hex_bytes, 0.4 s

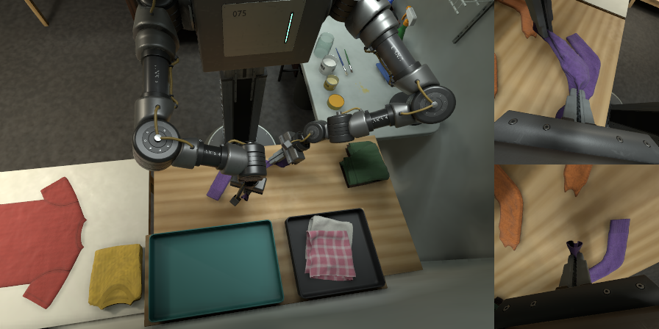R 45 900 272, 2 100 -1, -96 2 28, 3. L 141 901 394, -61 78 -17, -27 0 96, 3. Base. Camera 1831, 4 92 38, 100 -5 0

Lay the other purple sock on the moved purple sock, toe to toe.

6CC98D7C97E37799C8F938469168046FD7C8929FCC800800800
